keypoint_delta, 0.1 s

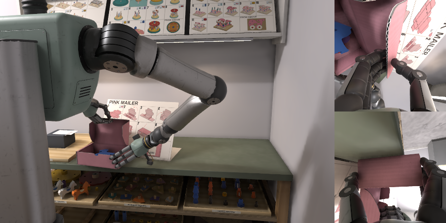R -215 468 1198, -78 53 32, -38 0 -92, 126, tips 0 -80 143, 23 69 147, 0 72 147, -23 72 147. L -298 301 1283, 58 61 54, 22 -76 61, 0, tips 0 10 143, 23 -5 145, 0 -8 147, -23 -12 148. Base. Camera 508, 0 21 98, 100 2 0

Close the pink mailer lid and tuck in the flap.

R499500500498501495504502506t500509503i500493502m500498501r500495502 L499481499495517489492520480t500501500i500499500m500499500r500498500 B500500500
